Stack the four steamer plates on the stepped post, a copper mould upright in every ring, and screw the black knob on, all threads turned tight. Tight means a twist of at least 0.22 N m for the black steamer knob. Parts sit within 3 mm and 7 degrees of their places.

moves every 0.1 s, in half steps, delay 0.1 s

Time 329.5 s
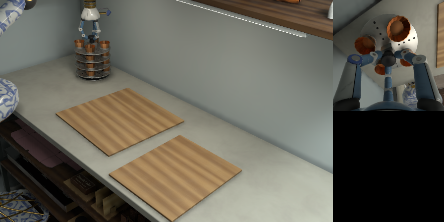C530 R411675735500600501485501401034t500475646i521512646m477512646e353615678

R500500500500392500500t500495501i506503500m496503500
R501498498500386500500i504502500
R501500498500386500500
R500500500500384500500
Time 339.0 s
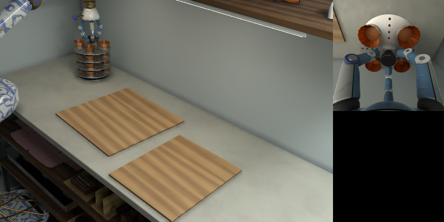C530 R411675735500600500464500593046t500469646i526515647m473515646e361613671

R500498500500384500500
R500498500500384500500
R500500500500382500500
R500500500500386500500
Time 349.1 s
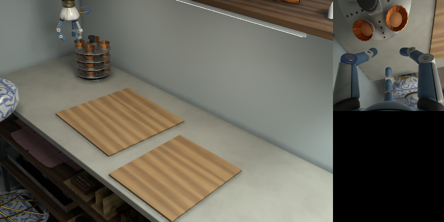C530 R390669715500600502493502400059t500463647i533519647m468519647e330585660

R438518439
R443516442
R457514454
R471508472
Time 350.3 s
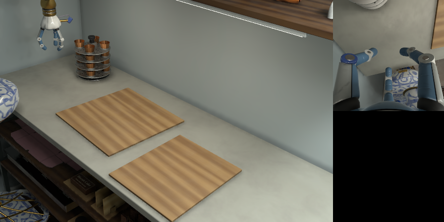C530 R372674696500600501493501400059t500463647i533519647m468519647e321576643

hold
hold
hold
hold
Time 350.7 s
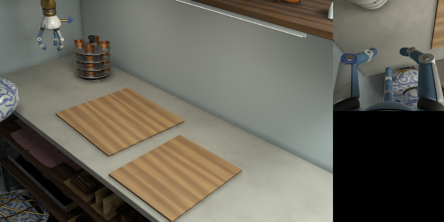C530 R372674696500600501493501400059t500463647i533519647m468519647e321576644

done
